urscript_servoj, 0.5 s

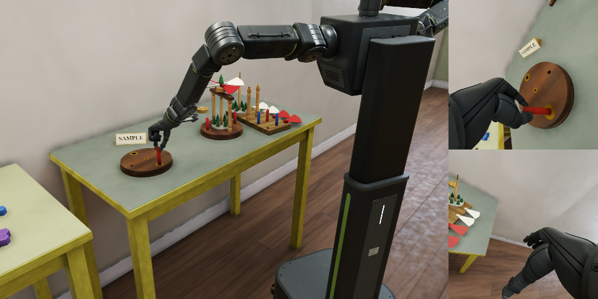R joints 163 75 -134 144 86 -81 71, 370 -252 1261, 0 0 -100, 99 -10 0, 81, tips 13 -10 103, 18 89 104, 3 90 105, -11 90 102, -24 88 86. L joints 45 103 -98 94 17 -23 84, 274 677 944, -14 27 -95, -87 -50 -1, 3, tips 13 -28 104, 14 -50 105, 6 -37 56, -8 -35 49, -18 -34 45. Torso joints 854. Base. Camera -931 929 1521, 83 -35 -44, -39 -92 0
servoj([2.8422, 1.3123, -2.3430, 2.5131, 1.5052, -1.4107, 1.2328]) # right
rq_move(0) # right
set_thumb([0.013, -0.010, 0.103]) # right
set_index([0.018, 0.089, 0.104]) # right
set_middle([0.003, 0.090, 0.105]) # right
set_ring([-0.011, 0.090, 0.102]) # right
set_little([-0.024, 0.088, 0.086]) # right
servoj([0.7827, 1.8001, -1.7019, 1.6371, 0.2999, -0.4101, 1.4645]) # left
rq_move(245) # left
set_thumb([0.013, -0.028, 0.104]) # left
set_index([0.014, -0.050, 0.105]) # left
set_middle([0.006, -0.037, 0.056]) # left
set_ring([-0.008, -0.035, 0.049]) # left
set_little([-0.018, -0.034, 0.045]) # left
set_torso([0.854])
set_base([0.000, 0.000, 0.0000])

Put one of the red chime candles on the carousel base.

servoj([2.8414, 1.3088, -2.3423, 2.5122, 1.5063, -1.4093, 1.2344]) # right
servoj([0.7755, 1.7816, -1.7039, 1.6222, 0.3072, -0.4139, 1.4577]) # left
rq_move(255) # left
set_thumb([0.015, -0.043, 0.099]) # left
set_index([0.016, -0.035, 0.099]) # left
set_middle([0.006, -0.038, 0.054]) # left
set_ring([-0.009, -0.035, 0.048]) # left
set_little([-0.018, -0.035, 0.044]) # left
